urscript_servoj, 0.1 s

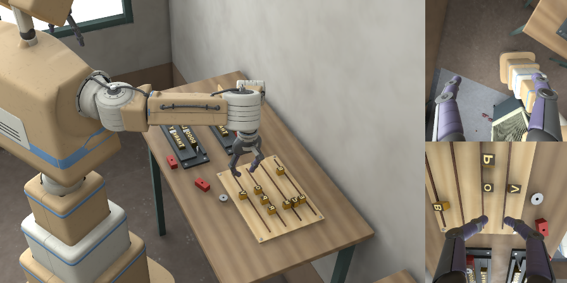R joints 95 61 -120 95 -64 0 -26, 355 -444 54, 0 1 -100, -87 49 0, 28, tips 0 -23 146, 0 22 146. L joints 137 40 -123 117 -74 29 -109, 346 298 276, 0 0 -100, 0 -100 0, 126, tips 0 75 146, 0 -74 147. Torso joints 542. Base. Camera -629 -1043 1239, 59 44 -68, 59 -81 0
servoj([1.6658, 1.0580, -2.0886, 1.6647, -1.1177, 0.0028, -0.4609]) # right
rq_move(198) # right
set_thumb([0.000, -0.023, 0.146]) # right
set_index([0.000, 0.022, 0.146]) # right
servoj([2.3828, 0.7062, -2.1437, 2.0451, -1.2930, 0.5126, -1.9033]) # left
rq_move(0) # left
set_thumb([0.000, 0.075, 0.146]) # left
set_index([0.000, -0.074, 0.147]) # left
set_torso([0.542])
set_base([0.000, 0.000, 0.0000])

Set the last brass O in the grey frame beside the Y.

servoj([1.6636, 1.1202, -2.1044, 1.5856, -1.1066, 0.0274, -0.5933]) # right
set_index([0.000, 0.022, 0.147]) # right
servoj([2.3824, 0.7053, -2.1440, 2.0444, -1.2932, 0.5122, -1.9036]) # left
set_base([0.000, 0.000, -0.0002])
